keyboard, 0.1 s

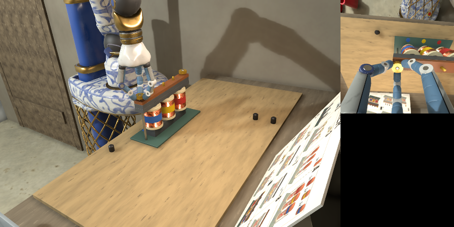R -115 322 760, 0 100 -1, 87 0 49, 22, tips 0 -19 146, 17 9 147, -16 9 146. Base. Camera 498, -4 46 89, 100 9 0

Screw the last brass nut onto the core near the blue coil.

> e12 x15 middle 0 1 0
